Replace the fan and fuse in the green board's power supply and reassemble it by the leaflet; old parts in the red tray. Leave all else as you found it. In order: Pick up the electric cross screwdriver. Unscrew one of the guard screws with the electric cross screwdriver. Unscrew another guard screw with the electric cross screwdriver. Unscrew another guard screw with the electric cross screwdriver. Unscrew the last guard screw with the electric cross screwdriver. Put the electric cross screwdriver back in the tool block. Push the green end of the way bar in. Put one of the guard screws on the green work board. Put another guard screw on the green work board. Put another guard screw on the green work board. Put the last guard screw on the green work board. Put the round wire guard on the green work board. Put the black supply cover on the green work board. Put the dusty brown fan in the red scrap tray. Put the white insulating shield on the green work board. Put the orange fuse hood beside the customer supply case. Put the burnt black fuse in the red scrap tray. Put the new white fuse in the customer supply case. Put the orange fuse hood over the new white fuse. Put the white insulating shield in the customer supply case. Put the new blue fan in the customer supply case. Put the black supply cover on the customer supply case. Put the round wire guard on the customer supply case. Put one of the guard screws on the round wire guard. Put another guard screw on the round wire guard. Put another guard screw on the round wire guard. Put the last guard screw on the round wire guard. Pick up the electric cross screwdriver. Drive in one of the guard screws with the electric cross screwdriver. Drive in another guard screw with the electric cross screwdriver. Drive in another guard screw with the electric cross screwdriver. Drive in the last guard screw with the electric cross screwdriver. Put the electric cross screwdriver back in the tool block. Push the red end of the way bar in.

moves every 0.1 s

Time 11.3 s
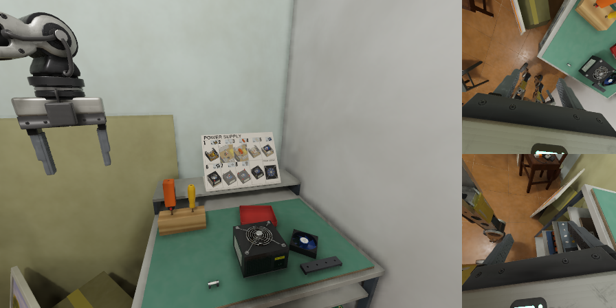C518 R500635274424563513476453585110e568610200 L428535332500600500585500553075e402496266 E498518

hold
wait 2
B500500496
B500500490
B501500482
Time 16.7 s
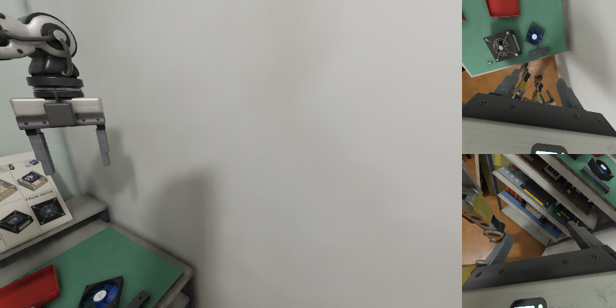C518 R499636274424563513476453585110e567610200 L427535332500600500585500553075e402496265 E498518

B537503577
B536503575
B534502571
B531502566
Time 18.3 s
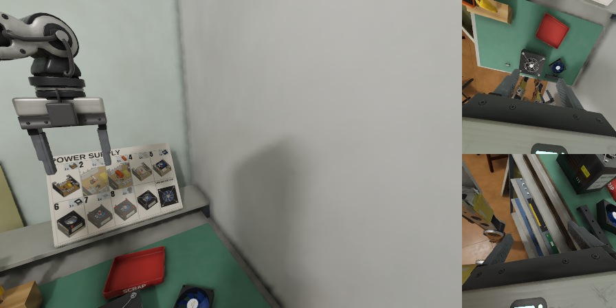C518 R500636274424563513476453585110e567610200 L428535332500600500585500553075e402496266 E498518

hold
hold
E507505
E528521
E561544
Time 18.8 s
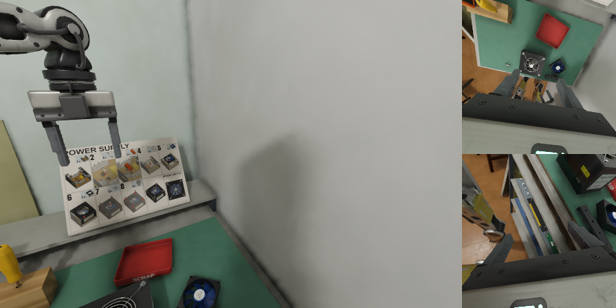C520 R503634274425563518482453586110e566609196 L435534336500600500588500548075e405494272 E502520

E594568
E617585
E624590
E614583
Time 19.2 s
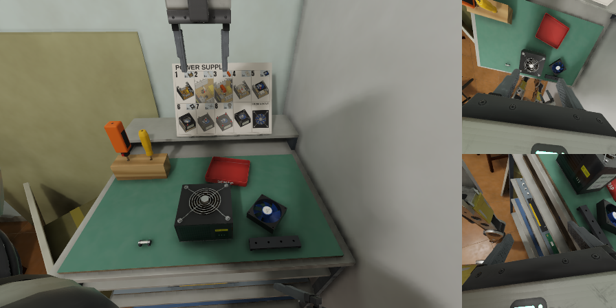C541 R525626269442563552525453585110e543600170 L495526356500600500600500500075e439486314 E530541

E588564
E552538
hold
hold
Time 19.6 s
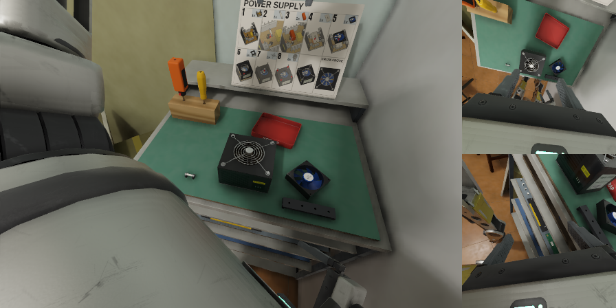C551 R534622264456563564544453576110e529597163 L526522355500600500597500477075e461482328 E544551

hold
hold
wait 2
L493509505500495500500
L484519511500489500500
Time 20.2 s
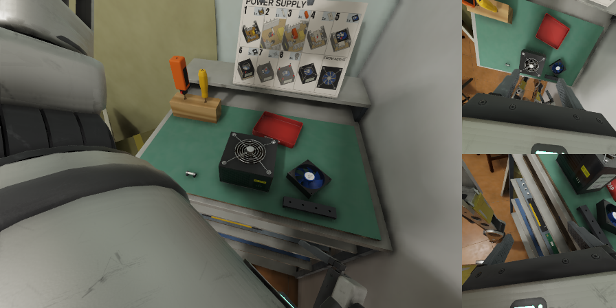C551 R534622264457563564545453576110e528597163 L526522356500600500597500477075e460483328 E544551

L478527515500485500500e478517511
L475531517500483500500e476522512
L474533518500482500500e476525512
L474532518500482500500e477525510
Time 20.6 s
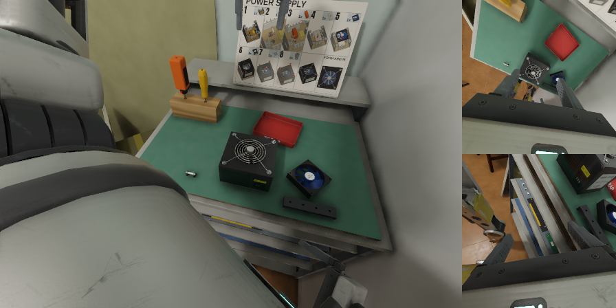C551 R534622264457563564545453576110e528596163 L514536363500600500600500504075e450492333 E544551

L474532518500482500500e478526509
L473531519500482500500e479525507
L473529519500482500500e480525505
L473526519500482500500e482523503
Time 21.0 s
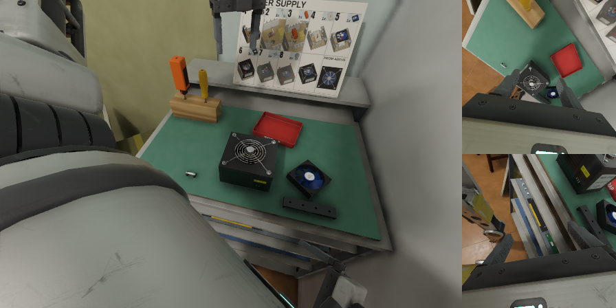C551 R534622264457563564545453576110e528597163 L503550372500600500595500532075e440503336 E544551

L472522519500482500500e484516500
L471519520500482500500e485512498
L471516520500482500500e486515499
L470514520500481500500e487516499
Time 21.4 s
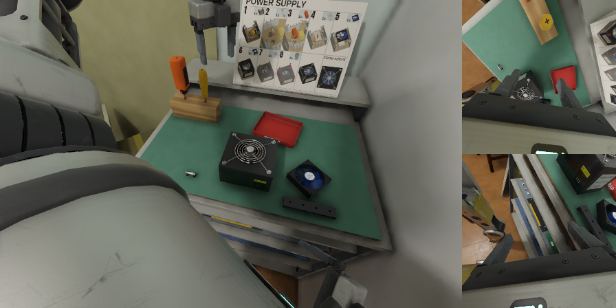C551 R534622264457563564545453576110e528596163 L490559381500600500582500557075e433510336 E544551

L470510521500481500500
L469507522500482501500
L469505522500482501500
L468504522501482500500
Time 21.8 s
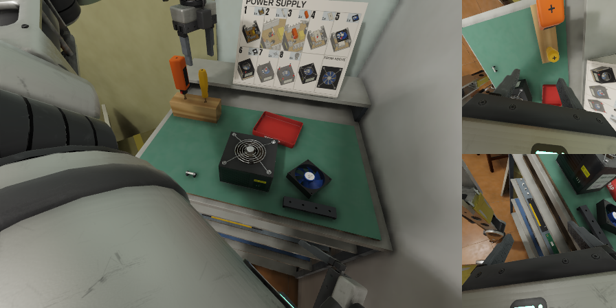C551 R534622264457563564545453576110e528596163 L476562390500600500563500578075e430514336 E544551

L468502522501482500500
L469502522500482500500
L470502521500483500500
L472501520500484500500
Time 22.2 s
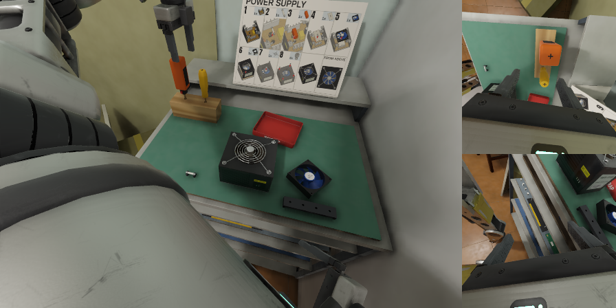C551 R534622264457563564545453576110e528596163 L462563400501600500539500592075e430516336 E544551

L477500516500487501500
L484501511501491501500
L492501506
L498500502500499500500
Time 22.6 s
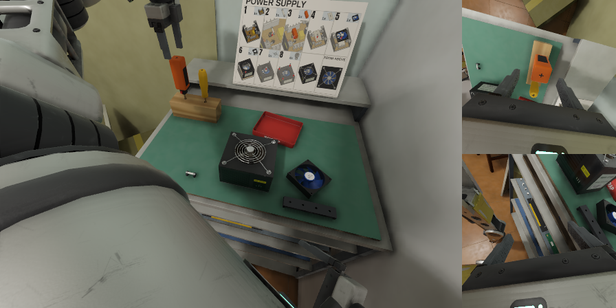C551 R534622264457563564545453576110e528596163 L455564405500600500525500597075e432516337 E544551

hold
hold
L500500500
hold
hold
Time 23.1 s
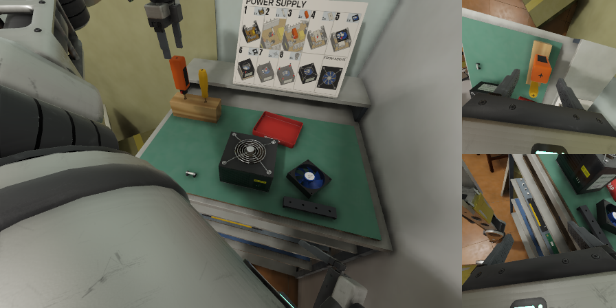C551 R534622264457563564545453576110e528597163 L455564405500600500525500597075e432516337 E544551

L501506501
L502513503
L502520502
L501525500
